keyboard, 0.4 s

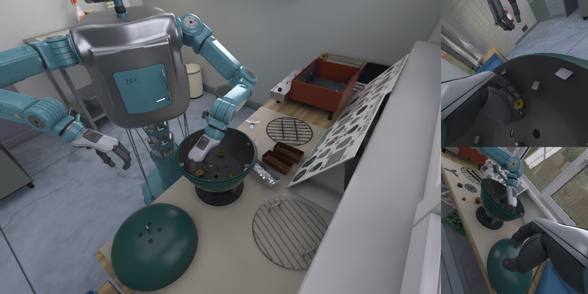R -339 489 461, 10 99 -2, 98 -10 -20, 33, tips 15 23 124, 23 71 125, 7 71 125. L -101 583 508, -5 100 -2, 66 5 75, 26, tips 16 -28 124, 24 -68 125, 6 -70 125. Base. Camera 1492, -4 68 73, 100 5 0

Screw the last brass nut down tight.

R> x1 L> a2 f4 s1 i2 q46 j1 x2 thumb 0 -2 1 index 0 4 0 middle 0 4 0
